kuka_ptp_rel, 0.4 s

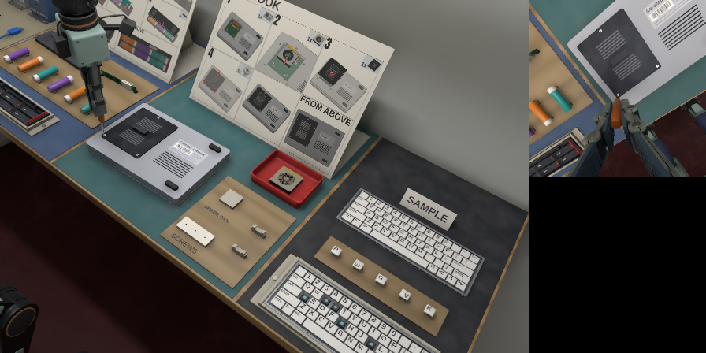R joints -13 26 -2 116 2 38 29, 456 84 118, 0 1 -100, -34 -94 -1, 11. Torso joints 371. Base. Camera 21 -596 739, 59 35 -73, 59 -80 9

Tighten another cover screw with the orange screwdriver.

PTP_REL {A1 10.34, A2 1.07, A3 12.02, A4 -0.93, A5 -8.81, A6 1.30, A7 -43.93}
GRIP(6.0)
